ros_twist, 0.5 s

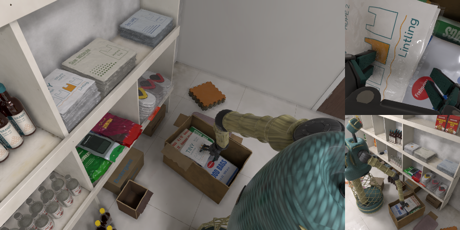R 444 -639 246, 31 1 -95, -95 -4 -31, 112. Camera 273 350 1782, 31 -57 -76, -83 -55 8

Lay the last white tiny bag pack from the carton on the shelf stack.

twist: {linear: {x: 0.013, y: 0.002, z: 0.022}, angular: {x: 0.00, y: -0.10, z: 0.00}}
gripper: {position: 0.112}
